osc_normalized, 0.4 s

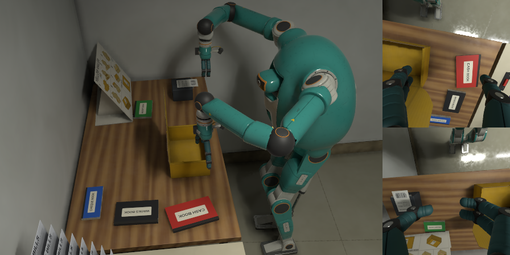R 399 -221 263, 2 1 -100, 1 100 1, 45, tips 0 -31 130, 12 31 130, -12 30 130. L 454 283 212, 1 0 -100, -13 99 0, 126, tips 0 75 145, 12 -74 147, -12 -74 147. Base. Camera 567 1420 1238, -5 -78 -62, -100 8 -3

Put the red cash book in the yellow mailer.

[-0.003, -0.005, 0.001, 0.000, 0.000, 0.000, 0.29, 0.000, 0.000, 0.000, 0.000, 0.000, 0.000, 0.000, 0.000, 0.000, -0.068, 0.270, 0.141, -0.014, -0.002, 0.047, -1.00, 0.000, 0.000, 0.000, 0.000, 0.000, 0.000, 0.000, 0.000, 0.000, 0.000, 0.000, 0.000]
